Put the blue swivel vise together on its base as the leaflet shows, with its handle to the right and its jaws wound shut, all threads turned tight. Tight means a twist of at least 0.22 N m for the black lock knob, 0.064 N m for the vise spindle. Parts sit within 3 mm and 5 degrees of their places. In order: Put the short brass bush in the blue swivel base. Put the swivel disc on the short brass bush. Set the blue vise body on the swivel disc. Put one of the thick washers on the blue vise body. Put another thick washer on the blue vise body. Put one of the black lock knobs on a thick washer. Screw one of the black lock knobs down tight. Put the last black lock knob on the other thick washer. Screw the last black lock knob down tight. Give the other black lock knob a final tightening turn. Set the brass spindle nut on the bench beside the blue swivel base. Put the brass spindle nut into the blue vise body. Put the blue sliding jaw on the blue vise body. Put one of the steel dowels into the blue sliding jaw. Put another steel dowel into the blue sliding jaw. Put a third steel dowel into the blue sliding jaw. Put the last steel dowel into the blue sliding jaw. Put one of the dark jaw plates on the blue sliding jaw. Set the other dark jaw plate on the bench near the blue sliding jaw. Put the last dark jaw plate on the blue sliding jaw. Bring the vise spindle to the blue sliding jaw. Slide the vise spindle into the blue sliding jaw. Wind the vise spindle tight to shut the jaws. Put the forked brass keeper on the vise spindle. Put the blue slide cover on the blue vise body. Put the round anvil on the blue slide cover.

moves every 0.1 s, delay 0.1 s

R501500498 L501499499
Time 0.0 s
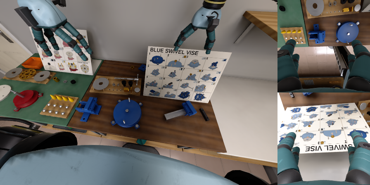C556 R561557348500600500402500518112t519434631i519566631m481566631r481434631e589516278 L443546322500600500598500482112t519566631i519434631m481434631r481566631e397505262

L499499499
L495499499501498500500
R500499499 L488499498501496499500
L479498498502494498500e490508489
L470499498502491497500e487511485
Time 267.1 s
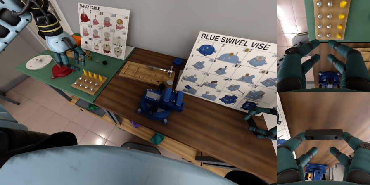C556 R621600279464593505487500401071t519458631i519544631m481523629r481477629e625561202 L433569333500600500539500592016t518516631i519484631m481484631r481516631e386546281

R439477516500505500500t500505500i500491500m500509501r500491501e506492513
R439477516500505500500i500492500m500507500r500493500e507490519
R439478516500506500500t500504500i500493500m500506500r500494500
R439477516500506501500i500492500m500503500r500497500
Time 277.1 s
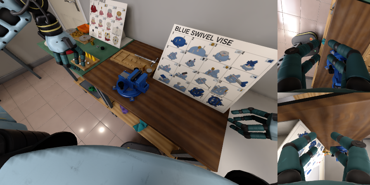C556 R601595280453574548429500430028t519478631i519522631m481522631r481477631e607576184 L432569334500600500539500592016t518516631i519484631m481484631r481516631e384545282

hold
hold
hold
hold
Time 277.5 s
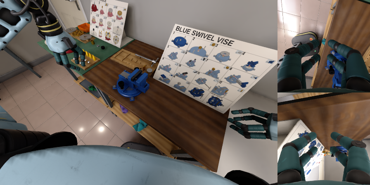C556 R602594280453574548429500430028t519478631i519522631m481522631r481477631e610576183 L433570333500600500539500592016t518516631i519484631m481484631r481516631e387545280

hold
hold
hold
R501500499
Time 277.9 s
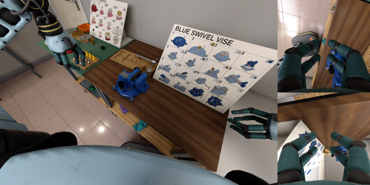C556 R602594280453574548429500430028t519478631i519522631m481522631r481477631e609576183 L433569333500600500539500592016t518516631i519484631m481484631r481516631e386545281

R510502500501500501500
R521506501
R535510504502500502500e507501508
R546513508503500503500e512499514
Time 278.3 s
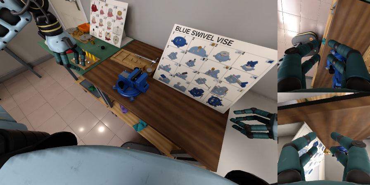C556 R606596281452573548429500430028t519478631i519522631m481522631r481477631e610576183 L433569333500600500539500592016t518516631i519484631m481484631r481516631e386545281

R551512515503500503500e519496522
R551511523503500502500e525489528
R545507533e529483535
R540503541
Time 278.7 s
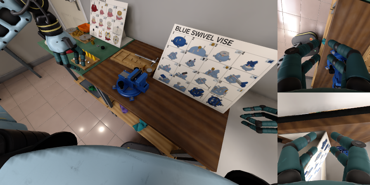C556 R624600287448569550430499429029t519477631i519522631m481522631r481477631e616574191 L433569333500600500539500592016t518516631i519484631m481484631r481516631e386545281

R536500546e530463545
R535499547e527451548
R534499548e522448555
R532500550e515454563
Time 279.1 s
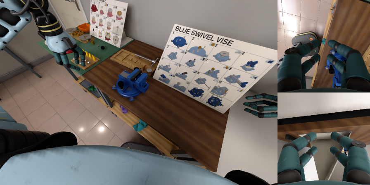C556 R638601303448569550430499429029t519477631i519522631m481522631r481477631e627562207 L433569333500600500539500592016t518516631i519484631m481484631r481516631e386545281

R526499552500502498500e507468567 Le500501501
R519499552e500482567 Le500501501
R507499549499501498500e496493560
R498499545
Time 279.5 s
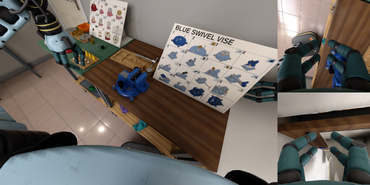C556 R647600322449570550429499429029t519477631i519522631m481522631r481477631e630548230 L433569333500600500539500592016t518516631i519484631m481484631r481516631e386545280

R490499541499500498500
R485499538499500498500
R482498537499500497500
R481499535
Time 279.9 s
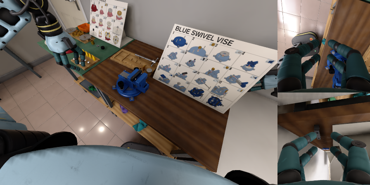C556 R643601337450572548430499429029t519477631i519522631m481522631r481477631e627548247 L432569333500600500539500592016t518516631i519484631m481484631r481516631e386545280

R482498531499500498500
R485498525498500498500
R490498515
R495499506
